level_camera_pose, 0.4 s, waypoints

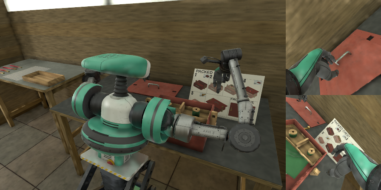R 357 404 805, 0 100 -1, 24 1 97, 52, tips 15 13 124, 24 80 125, 6 81 125, -10 41 66, -21 39 59. L -4 575 1385, 7 99 11, -59 13 -80, 28, tips 15 -26 124, 21 -68 126, 4 -68 125, -13 -69 122, -28 -71 109. Base. Camera 1499, -3 47 88, 100 6 0
R589601451500600499524501597052t500500500i500500500m500500500r500500500l500500500 L499644596507599511441513420028t500500500i500500500m500500500r500500500l500500500 B500500500

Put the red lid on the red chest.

R589601451500600499524501597053 L515650608508599514444517419028
